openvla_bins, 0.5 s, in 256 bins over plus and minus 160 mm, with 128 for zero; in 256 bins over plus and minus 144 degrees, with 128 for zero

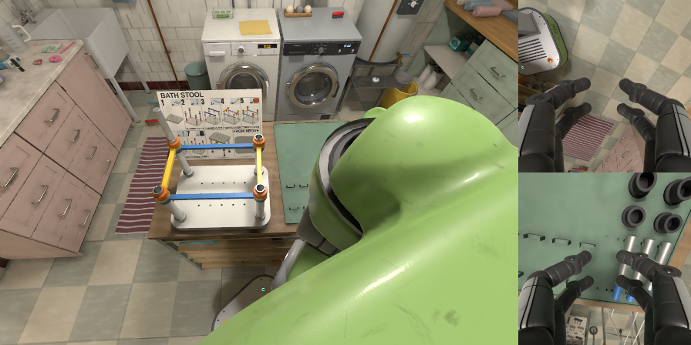R 337 -11 811, 0 50 87, 97 -22 12, 29, tips 19 -23 146, 18 22 146, -18 22 147, -18 -23 147. L -531 638 345, 0 55 84, -90 36 -24, 34, tips 18 25 146, 18 -25 146, -18 -25 147, -18 25 147. Base. Head -40 57. Camera 799, 0 -54 -84

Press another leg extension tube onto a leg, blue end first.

167 149 137 127 138 133 60 128 128 128 128 128 128 128 128 128 128 128 128 128 128 128 128 128 128 70 128 128 128 128 128 128 128 128 128 128 128 128 128 128 128 128 128
